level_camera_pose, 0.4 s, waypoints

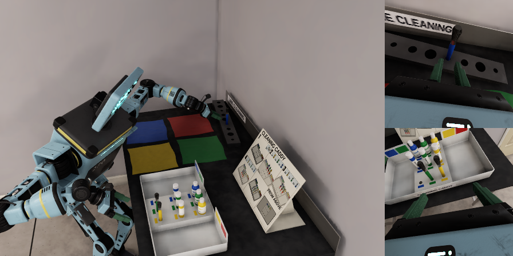R -291 1063 1085, 76 63 13, 17 0 -99, 110. L 144 1127 1951, 81 57 14, 16 1 -99, 28. Base. Camera 1216, -1 53 85, 100 2 0
R427766521576563513517500401110 L536782738581557514516501401028 B500500500

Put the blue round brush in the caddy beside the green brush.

L549784740
